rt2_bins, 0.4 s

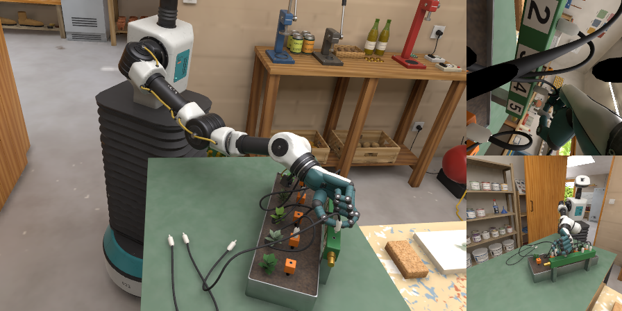R 791 -479 175, 41 -85 -33, 90 44 0, 1, tips 18 35 106, 19 56 108, 7 45 62, -10 43 55, -22 42 50. Base. Camera 787 -1110 701, -32 78 -54, 90 43 9

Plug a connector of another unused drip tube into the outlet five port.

0 128 128 118 122 132 128 255 128 128 128 128 128 128 128 128 128 128 128 128 128 128 128 128 128 128
